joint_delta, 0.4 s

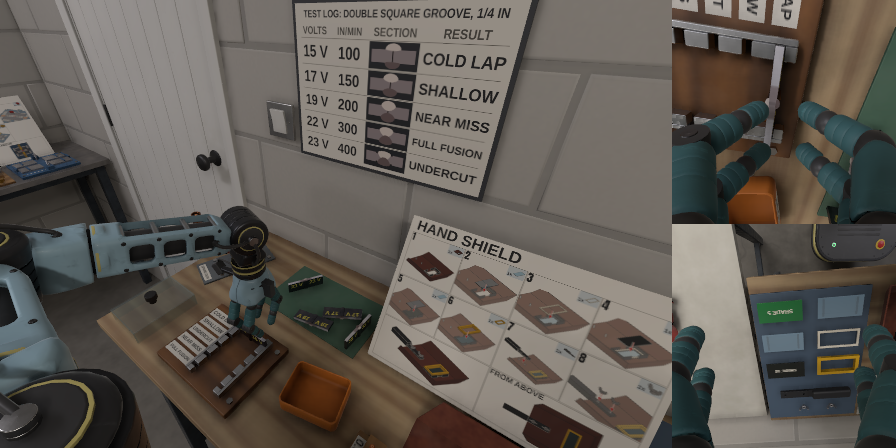R joints 45 126 -24 130 -54 93 109, 274 -386 1116, 0 0 -100, 0 100 0, 112, tips 19 -66 131, 19 66 131, -19 66 131, -19 -66 131. L joints 82 96 -96 110 -92 79 26, 354 463 885, -4 -2 -100, 98 22 -4, 20, tips 19 18 131, 19 -19 131, -19 -18 131, -19 18 131. Torso joints 689. Base. Head 40 33. Camera 118 58 1410, 64 54 -54, 64 -77 0

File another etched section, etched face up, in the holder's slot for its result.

R501500499501500499500500 L505339507381598519887499t500500500i500500500m500500500r500500500 B500500500
